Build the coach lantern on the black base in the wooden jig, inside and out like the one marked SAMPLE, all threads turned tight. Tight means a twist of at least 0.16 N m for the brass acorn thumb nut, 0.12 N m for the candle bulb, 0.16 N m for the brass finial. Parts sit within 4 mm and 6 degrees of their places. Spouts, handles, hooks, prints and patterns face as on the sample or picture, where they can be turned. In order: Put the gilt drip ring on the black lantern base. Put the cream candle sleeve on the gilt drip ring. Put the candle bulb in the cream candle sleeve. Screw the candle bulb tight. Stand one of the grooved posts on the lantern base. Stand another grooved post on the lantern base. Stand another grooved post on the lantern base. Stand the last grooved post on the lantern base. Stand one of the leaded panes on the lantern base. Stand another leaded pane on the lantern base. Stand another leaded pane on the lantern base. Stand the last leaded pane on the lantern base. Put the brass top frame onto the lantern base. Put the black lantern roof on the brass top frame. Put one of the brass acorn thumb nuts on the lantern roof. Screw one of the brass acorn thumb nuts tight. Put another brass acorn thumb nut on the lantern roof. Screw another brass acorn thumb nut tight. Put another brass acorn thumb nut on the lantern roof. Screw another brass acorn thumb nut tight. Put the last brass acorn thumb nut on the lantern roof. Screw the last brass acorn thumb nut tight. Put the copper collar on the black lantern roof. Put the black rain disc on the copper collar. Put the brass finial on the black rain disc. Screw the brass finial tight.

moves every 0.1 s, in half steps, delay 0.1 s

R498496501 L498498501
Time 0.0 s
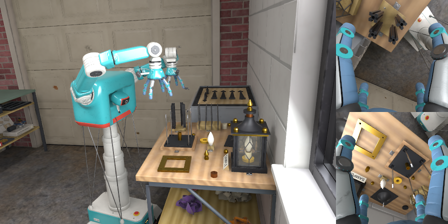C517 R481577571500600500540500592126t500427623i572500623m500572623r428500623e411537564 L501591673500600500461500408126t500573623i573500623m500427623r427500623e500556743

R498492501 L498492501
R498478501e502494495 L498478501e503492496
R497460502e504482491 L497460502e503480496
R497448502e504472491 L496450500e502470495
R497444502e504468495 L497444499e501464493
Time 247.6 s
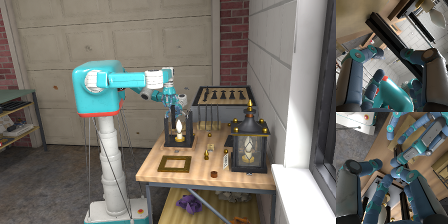C517 R496620660500600500592501460054t500472623i507500623m500539624r493500623e477562590 L497640668461527412591500459040t500526622i526500623m500473623r438500622e453615745

R501498528500492500500 L495496526500492500500t500501501 B499491478
R502496527500492497500i498500500 L497496524500492500500 B499490480
R503496527500492497500i498500500 L496498526500492500500 B499489481
R502498525500492500500 L496498523500494500500 B498488483
R502498523500492500500i499500500 L498498521500494500500 B498487485
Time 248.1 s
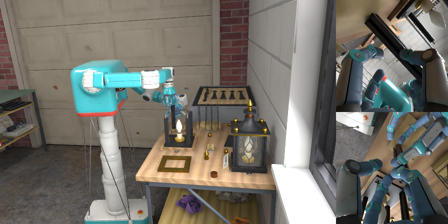C517 R496620660500600500592500461054t500472623i506500623m500539624r493500623e472562592 L498640668461527412591500460039t500525623i526500623m500473623r438500622e455620750

R501496521500494500500i501500501 L498496522500494500500 B498487485
R502496517500496500500i503500501 L496496517500494500500 B498486490
R500496516500496500500i504500501 L498498516500494500500 B498485492
R500496513501496498500i505500501r501500499 L497498513 B498485494
R500498510501496498500i506500502 L499496512500498500500
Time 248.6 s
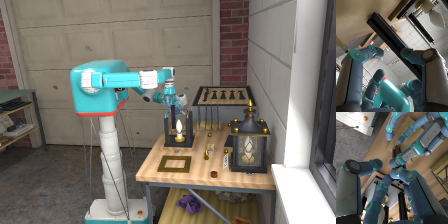C517 R497620661499600500592501462054t500472623i506500623m500539624r493500624e470562594 L498640669462527411592500461040t500527623i526500623m500473623r438500622e455622754

R500498510r502500498 L498496509500498500500
R500498507500498500500i502500501r501500499 L500498507
Ri498500499 L499498504498498499500
R497498500i496500499r499500501
hold
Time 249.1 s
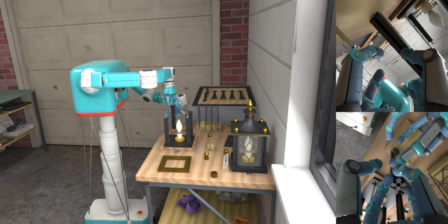C517 R497620663500600500593500464054t500472623i511500624m500539624r494500622e469562596 L498640671464527411593500462040t500527623i526500623m500473623r438500622e454622755

hold
B500500500
E510500
E535502
Ri500500499 E569504
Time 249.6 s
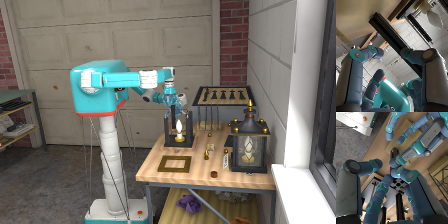C517 R497620662500600500593500464054t500472623i507500624m500539624r493500623e470562596 L498640671464527411593500462040t500527623i526500623m500473623r438500622e455623755

E600506
E618507
E617507
E599506
E565504
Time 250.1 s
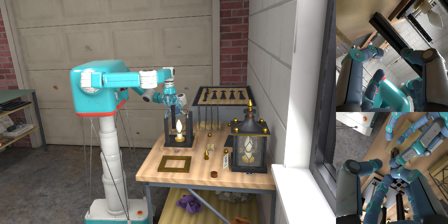C517 R497620663500600500593500464054t500472623i507500623m500539624r493500623e469562596 L498640671464527411593500462040t500527623i526500623m500473623r438500622e454623755

hold
hold
hold
hold
hold
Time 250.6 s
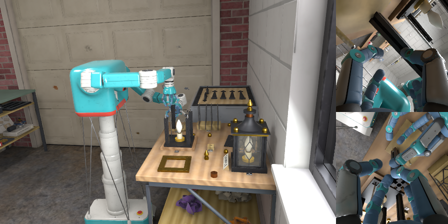C517 R497620663500600500593500464054t500472623i507500623m500539624r493500623e469562596 L498640671464527411593500462040t500527623i526500623m500473623r438500622e454623755

hold
R502496498 L502498498
R507496496 L507498495
R509496496 L509498492
R511498496i500500501 L509498492
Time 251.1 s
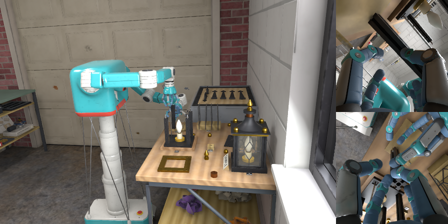C517 R498620662500600500593500464054t500472623i507500623m500539624r493500623e469562596 L499640670464527411593500462040t500527623i526500623m500473623r438500622e455622755

R513498493 L509500494
R517498493i500500502 L511500494
R520498490 L513500491r499500500
R524498487r502500499 L515500491r498500500
Ri501500501 Lr499500500
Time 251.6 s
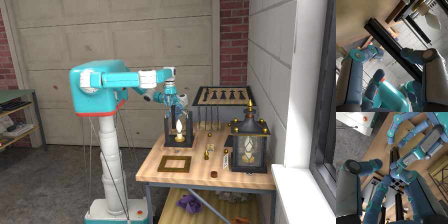C517 R498619662499600501593501464054t500472623i506500624m500539624r492500624e469563596 L500640669463527411592499462040t500527623i526500623m500473623r438500622e457621752

hold
hold
R526498487 L515498491
R528498486 L518498490
R532500485 L520500490
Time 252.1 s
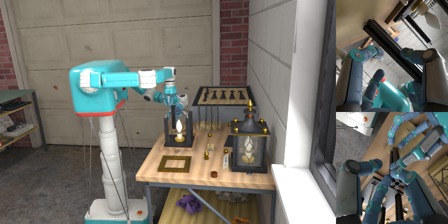C517 R498619662499600501593502464054t500472623i506500624m500539624r492500624e469563596 L500640668463526411592497461040t500527623i526500623m500473623r437500622e458620751

R533500483 L522500489
R535500483i502500499r502500499 L526500489
R537500480i506500500r503500499 L528500486
R539500480i507500501r504500498 L530500486
R541500480i507500500r505500497 L532500485
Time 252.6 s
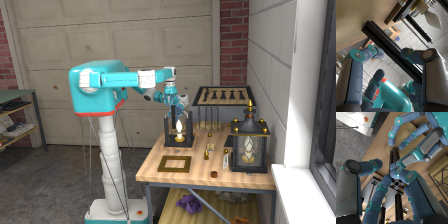C517 R498619662498600501593502464054t500472623i506500623m500539624r492500624e469563597 L501640668462526411591495460040t500527623i526500623m500473623r437500622e459619749

Rr505500497
R543498481i505500501r506500497
hold
R544498483499502494500
L530498486507492513500
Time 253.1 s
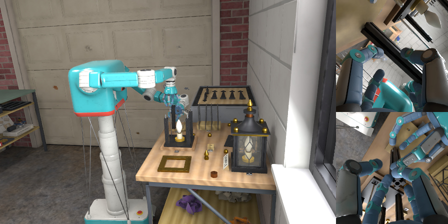C517 R498619662498600501593502464054t500472623i509500622m500539624r493500623e469563597 L501640668462526411591494459040t500527623i526500623m500473623r437500622e460619749

L532498485
R543500479i493500500r502500499 L534500485
R545500479i493500500r503500498 L536500485
Ri494500499r505500497 L538498484
R546500476i493500497r507500496 L539498482
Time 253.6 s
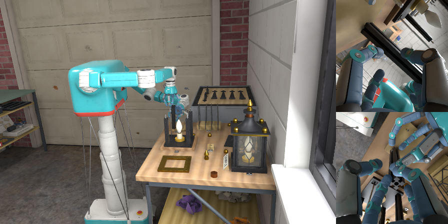C517 R498619662498600501593502464054t500471623i510500625m500539624r491500624e469563597 L501640668461526412591493458040t500527623i526500623m500473623r437500622e460618748

Ri491500495r510500494 L541498482
Ri490500494r512500493
Ri489500494r514500492
Ri489500493r515500491
Ri489500493
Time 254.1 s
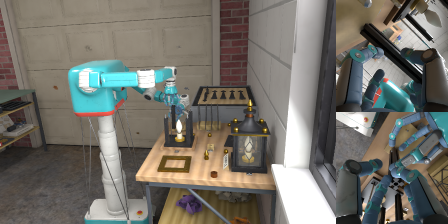C517 R499619663498600501593502464054t500471623i508500624m500539624r490500624e469563597 L502640668461526412590492458040t500527623i526500623m500473623r437500622e461618747

hold
R546500475 L542498484
hold
R517506493500500502500 L515506493500500502500
hold
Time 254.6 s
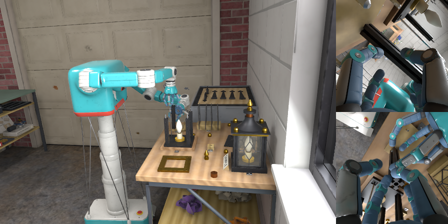C517 R499619662498600501593502464054t500471623i507500623m500539624r491500624e469563597 L502640668461526412590491457040t500527623i526500623m500473623r436500622e461617747

Ri500500501r500500501
Ri503500503r497500503
Ri504500503
Ri504500503r497500503
R513502491 L508500498
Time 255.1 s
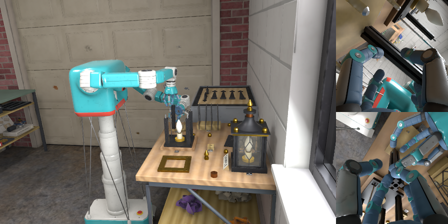C517 R498620663496600502593504464054t500471623i508500624m500539624r493500623e469563597 L502641667460526412589489456040t500527623i526500623m500473623r434500621e460618748

R507502493i500500499r498500501 L501498504r502500500
R499504496i497500498r498500500 L494498509
R494502499r497500499 L486498513
R494502501i496500498r495500500 L486498511
R496500501i498500499r495500500
